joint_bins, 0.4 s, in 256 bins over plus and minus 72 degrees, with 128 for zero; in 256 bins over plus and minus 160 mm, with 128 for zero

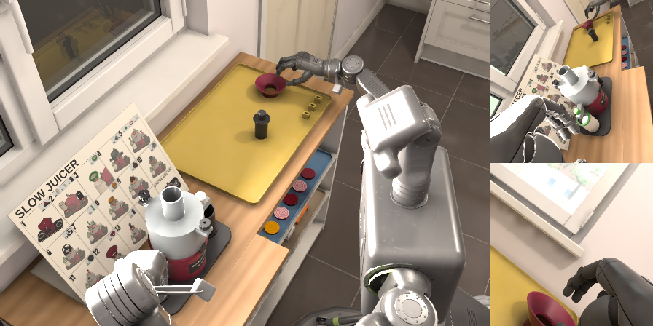R joints 149 139 -115 85 119 -44 -66, 306 -703 880, 70 -10 -71, 70 -10 71, 34, tips 15 22 124, 24 71 125, 7 71 125, -10 40 66, -21 39 60. L joints 102 49 -48 81 114 -107 -32, 459 259 1155, 0 0 -100, -20 98 0, 32, tips 15 -23 124, 24 -70 125, 6 -70 125, -10 -40 66, -22 -39 59. Torso joints 221. Base. Camera 261 667 1957, 8 -67 -74, -99 -13 0

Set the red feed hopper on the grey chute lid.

128 128 128 127 130 128 127 89 128 128 128 128 128 128 128 128 128 128 128 128 128 128 128 129 128 128 128 128 128 128 85 128 128 128 128 128 128 128 128 128 128 128 128 128 128 128 127 128 128 128
